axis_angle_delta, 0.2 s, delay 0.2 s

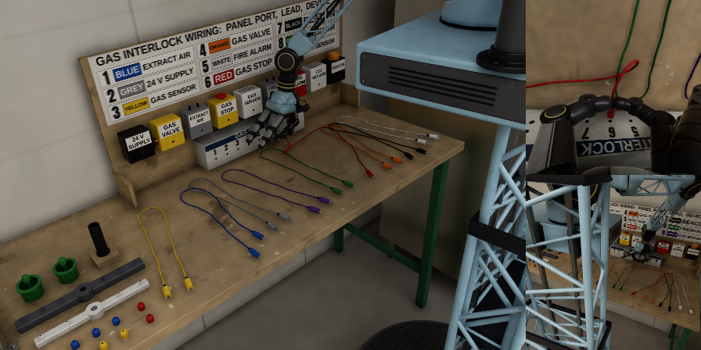R 741 -124 46, 7 17 -98, -2 99 17, 0, tips 0 -14 158, 30 126 156, 0 8 161, -30 124 158. Base. Camera -261 834 757, 65 -55 -53, -69 -72 -9

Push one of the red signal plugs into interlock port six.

position: 1.2 0.1 -0.3; rotation: -0.16 -0.91 -0.37 0.1; thumb: 0.0 0.3 -0.2; index: 0.0 0.0 0.0; middle: 0.0 -0.6 -0.4; ring: 0.0 -0.1 0.0
